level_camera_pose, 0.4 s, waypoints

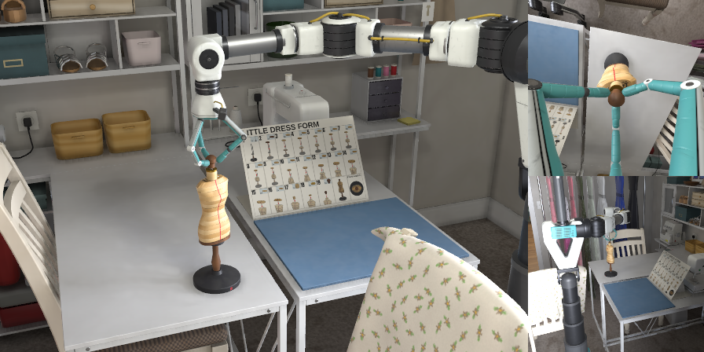R -140 610 1481, 0 100 0, -100 0 3, 24, tips 0 -18 167, 16 9 168, -17 10 168. Base. Camera 1698, -1 39 92, 100 1 0
R465653620500600500400500503024t500500500i500500500m500500500 B500500500

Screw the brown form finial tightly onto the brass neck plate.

R465653620500600500419500558009t500505498i494497496m507496497
